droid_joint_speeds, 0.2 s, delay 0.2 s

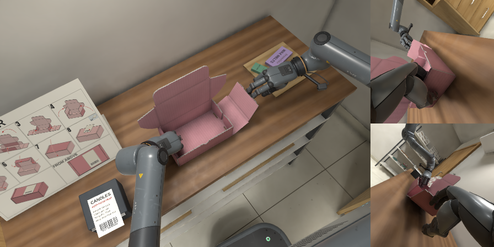R joints 21 46 -23 77 120 -66 -98, 552 -202 77, 21 50 -84, 2 86 52, 51, tips 17 13 124, 27 81 125, 6 80 125, -13 40 67. L joints 5 31 -23 104 58 -57 -74, 528 150 36, 42 -3 -91, -4 100 -5, 4, tips 17 -36 122, 24 -56 123, 6 -56 123, -14 -43 57. Torso joints 761. Base. Camera 158 201 858, 46 -15 -88, -43 -90 -7

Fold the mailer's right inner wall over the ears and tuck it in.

[0.13, -0.34, 0.04, -0.38, 0.26, -0.27, -0.29, 0.67, 0.003, 0.068, -0.010, -0.004, -0.037, -0.005, 0.000, -0.038, -0.008, 0.000, 0.000, -0.015, 0.00, 0.00, 0.00, 0.00, 0.00, 0.00, 0.00, 1.00, 0.000, 0.000, 0.000, 0.000, 0.000, 0.000, 0.000, 0.000, 0.000, 0.000, 0.000, 0.000, 0.000, 0.000, 0.000, 0.00]
